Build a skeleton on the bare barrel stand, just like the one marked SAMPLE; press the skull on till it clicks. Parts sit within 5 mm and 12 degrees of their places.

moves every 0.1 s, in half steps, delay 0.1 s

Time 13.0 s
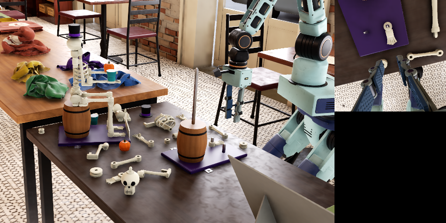C521 R568657650499600500441500581032e617516666

B509492509
B515486516
B521481522
B526476527
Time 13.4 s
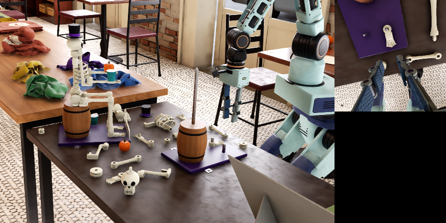C521 R565657650499600500439499579032e613516667

B531472532
B535469536
B537468538
B538467539
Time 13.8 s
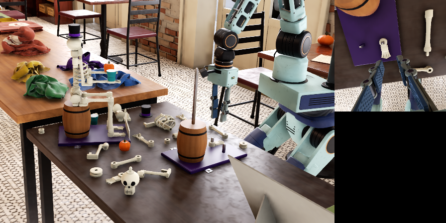C521 R554657650499600500432499573032e600516671

B539465541
B538466539
B537468538
B534470535
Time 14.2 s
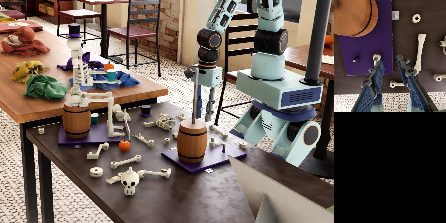C521 R539657648499600500423499564032e583516675

B530473531
B525477527
B521482522
B514487515
